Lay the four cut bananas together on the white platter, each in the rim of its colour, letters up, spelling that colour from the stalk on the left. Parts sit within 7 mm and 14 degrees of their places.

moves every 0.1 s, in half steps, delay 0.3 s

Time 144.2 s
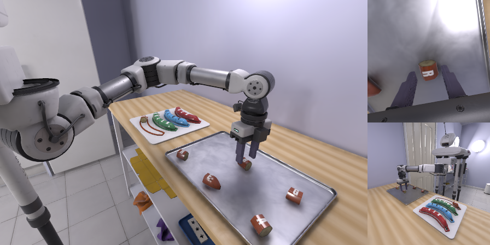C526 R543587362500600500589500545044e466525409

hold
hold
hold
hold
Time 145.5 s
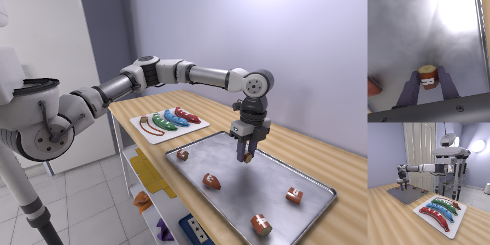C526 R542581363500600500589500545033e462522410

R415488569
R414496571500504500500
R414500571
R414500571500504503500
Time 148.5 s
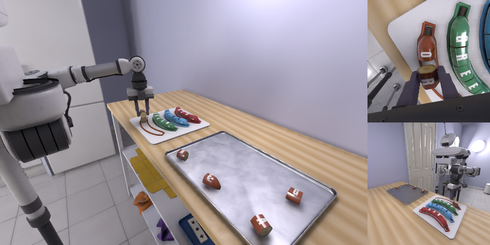C526 R447580442500600500594500534033e363534410

R500528503500502500500
R500520503500502500511
R499510501
R499506501500498500500
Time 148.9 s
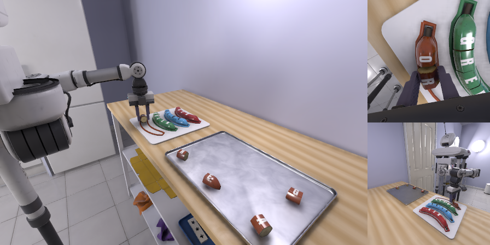C526 R447588443500600500595500533033e363538410

hold
R500500500
hold
hold
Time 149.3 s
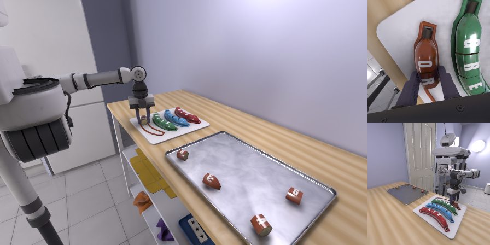C526 R446589443500600500594500533044e363539410

hold
hold
hold
hold
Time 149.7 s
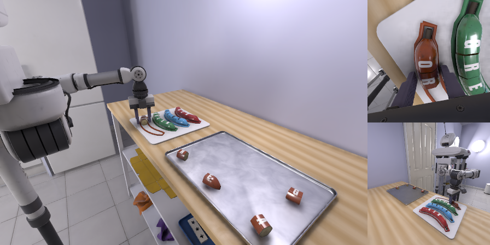C526 R446589443500600500594500533044e363539410

hold
hold
hold
R500486500
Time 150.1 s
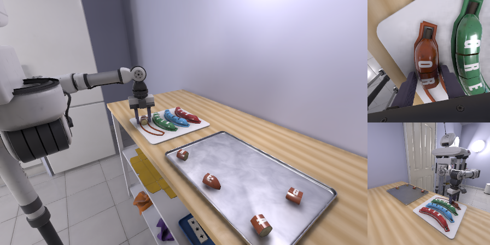C526 R446589443500600500594500533044e363539410

R500472500
R503456497
R507448490
R519454474
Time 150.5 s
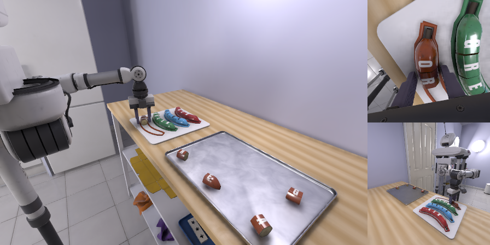C526 R446587443500600500594500533044e363537410

R532466453
R545480433
R554488420501502499500
R561494412
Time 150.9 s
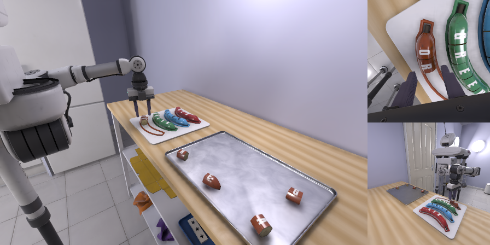C526 R449578439500600500594500533044e365532410

R561498409500502500500
R562500408
R562500408500502500500
R562500408499502499500
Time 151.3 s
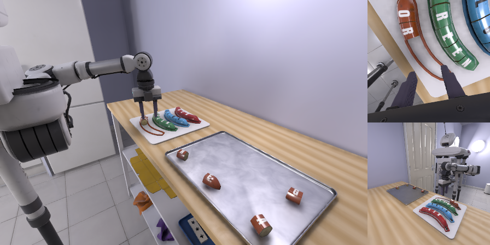C526 R461575422500600501595500532044e373528415

R561500409499502499500
R562500411499502499500
R562500408
R562502408500504500500
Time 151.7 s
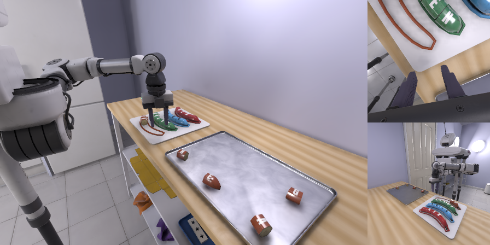C526 R474575402500600501595500531044e388524420

R561502409
R562500411
R564498409499502499500
R562500408
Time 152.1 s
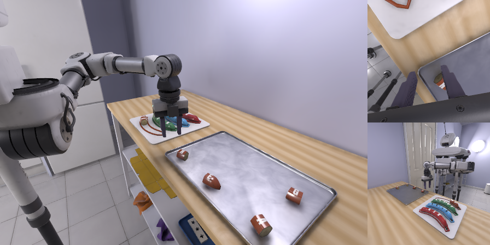C526 R487575382500600501596500529044e410519423

R561500409499502499500
R561500409
R564500409500502500500
R564500409e608496455
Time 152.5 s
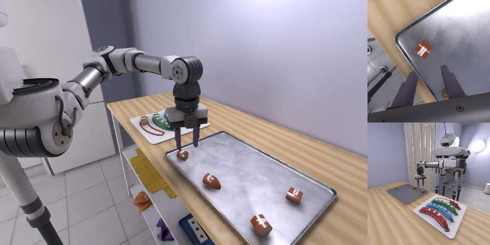C526 R500575362500600501596500528044e434514420

R561500409499502499500e608526455
R561500409499504499500e602528450
R562502411e596514439
R558506412
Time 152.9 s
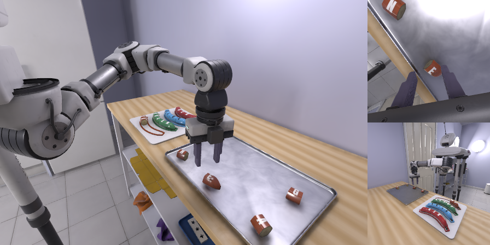C526 R514575343499600501596500527044e458515410

R556510418
R549516428499502499500
R541520440
R529518459
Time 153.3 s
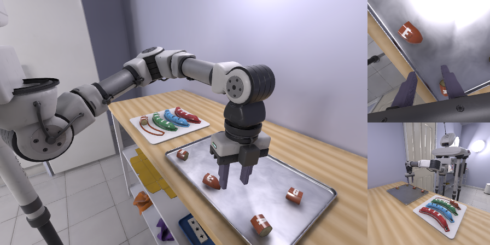C526 R526576323499600500597500525044e477517396

R519514474501502499500
R508508488
hold
hold
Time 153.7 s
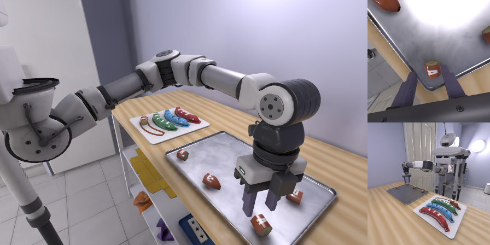C526 R534580312500600500597500524044e485519388

R503518503
R506538503
R504546501
R501542501499500499488
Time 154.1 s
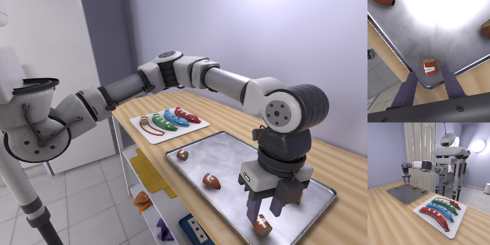C526 R535581311500600501597500524044e486520387

R500526500
R499510501500500500500
R500502500
hold
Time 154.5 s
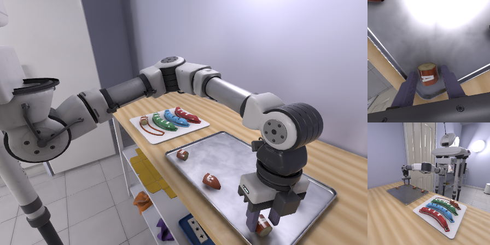C526 R536590312500600500597500523044e487524388

hold
hold
hold
hold
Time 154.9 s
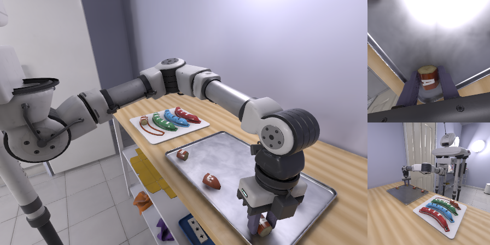C526 R536590312500600500597500523032e487524388

R500486500
R500472500
R497456503
R493448510
R483454525500498500500
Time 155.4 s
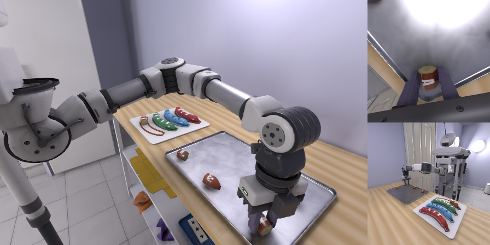C526 R536588311500600500597500523032e486523388

R470464545
R456472563500496500500
R447478576500494500500
R440488584499494501500
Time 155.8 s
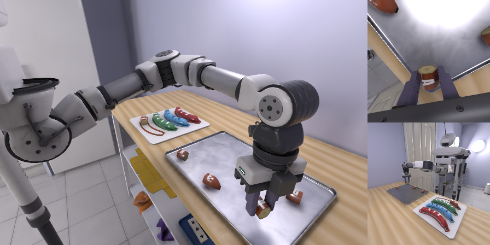C526 R532578317500600500597500524032e481518392

R440496586500496503500
R440500586501494501500
R440500586500494500500
R439498585500494500500
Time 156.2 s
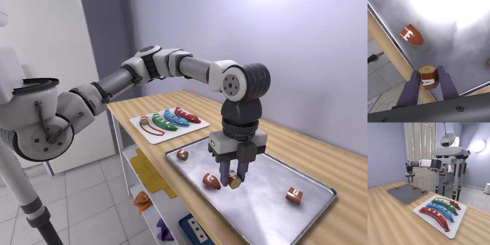C526 R520575334500600500596500528032e465516407

R440500586500494503500
R440500586500494503500
R439500585
R439500585500496500500
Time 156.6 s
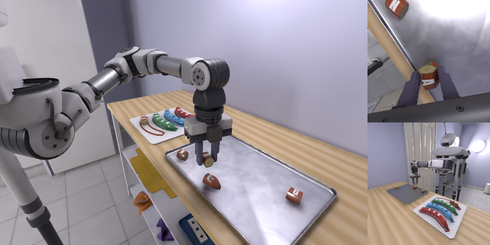C526 R507575353500600500595500532032e444517418

R440500586500494500500e392524518
R440500586501494501500e394528512
R440500586501494501500e398522502
R439500585501494501500
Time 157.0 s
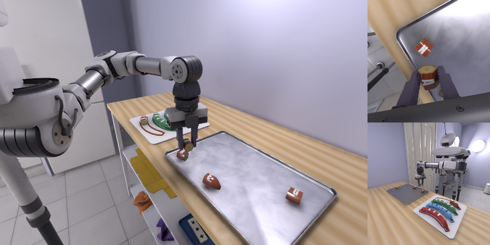C526 R494575371500600499593500536032e420521424

R440500586500494500500
R440500586500494500500
R440500586501494501500
R440500584501494501500
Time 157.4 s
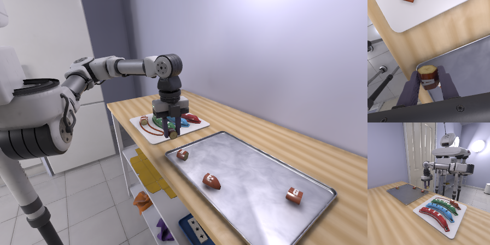C526 R481575390500600500592500540032e397527423

R442500585500494500500
R440500586500494500500
R440502586e437482465
R442506582501496501500e445476466
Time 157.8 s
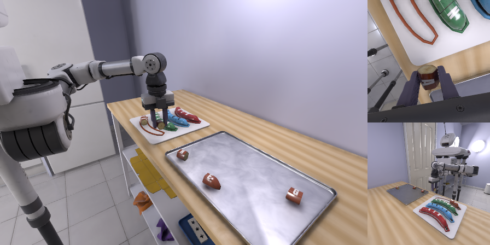C526 R469575408501600500590500544032e379531418

R446508578501494501500e456494474
R454514569
R462518557500496500500
R472516540
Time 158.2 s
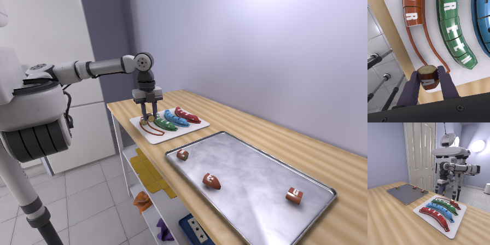C526 R456576426500600500588500547032e367530412

R483512525501498501500
R492506512
hold
hold
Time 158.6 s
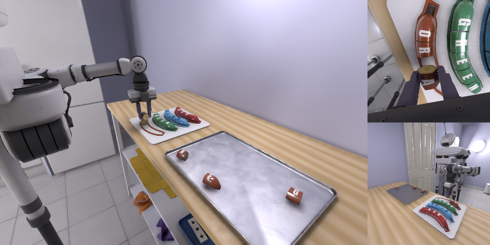C526 R450579435500600500587500549032e364532410

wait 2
R500514500
R500528500
R500536500
R499536501500502500500
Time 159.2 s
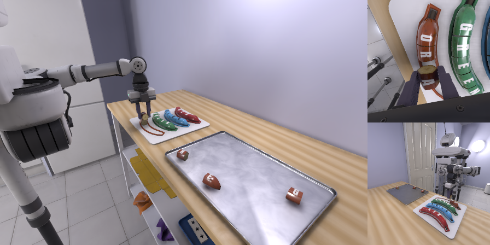C526 R450580436500600500587500549032e363533410

R499530501
R500520503500502500512
R499510501500500500500
R500504500500498500500
